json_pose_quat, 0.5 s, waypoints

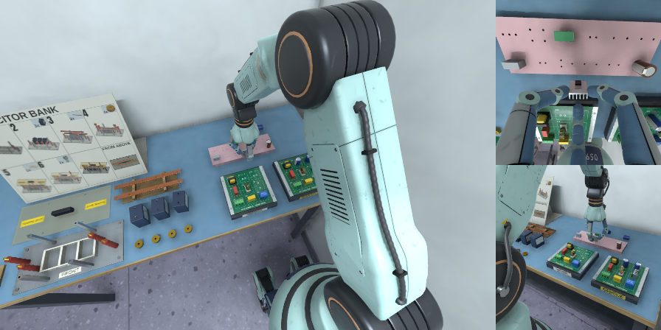R 479 71 870, -7 -1 -100, -45 -89 4, 30, tips 0 -24 146, 20 12 146, -19 11 146. Base. Camera 41 191 1489, 52 -15 -84, -28 -96 0
{"arm": {"position": [0.479, 0.071, 0.870], "rotation": [0.013, 0.972, -0.230, -0.035], "gripper": 0.030, "thumb": [0.000, -0.024, 0.146], "index": [0.020, 0.012, 0.146], "middle": [-0.019, 0.011, 0.146]}, "base": [0.000, 0.000, 0.000]}

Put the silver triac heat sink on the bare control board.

{"arm": {"position": [0.421, 0.061, 0.890], "rotation": [0.047, 0.993, 0.109, -0.020], "gripper": 0.027, "thumb": [0.000, -0.022, 0.145], "index": [0.019, 0.009, 0.145], "middle": [-0.019, 0.010, 0.146]}}
